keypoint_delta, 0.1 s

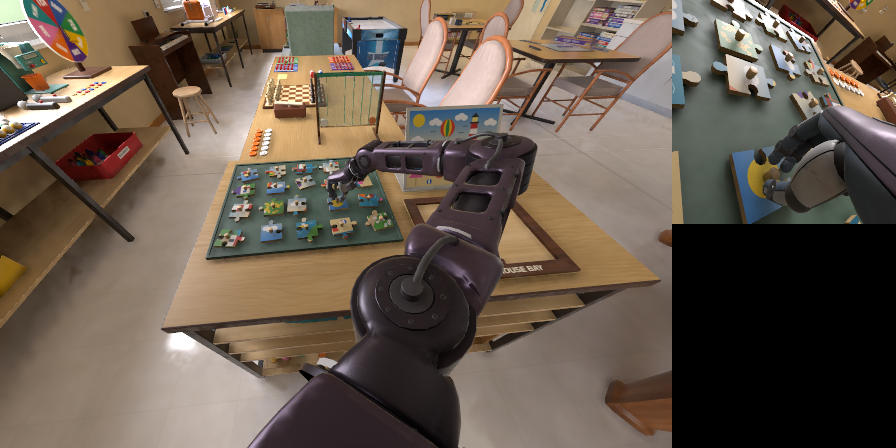R 4 473 538, 0 100 1, -80 0 60, 14, tips 12 25 104, 20 51 106, 5 52 105, -8 34 56, -17 33 50. Base. Head -60 48. Camera 509, 0 74 67, 100 0 0

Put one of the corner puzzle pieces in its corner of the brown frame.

R500508500494499504506499495t500503500i500494500m500495500l499500499 B500500500
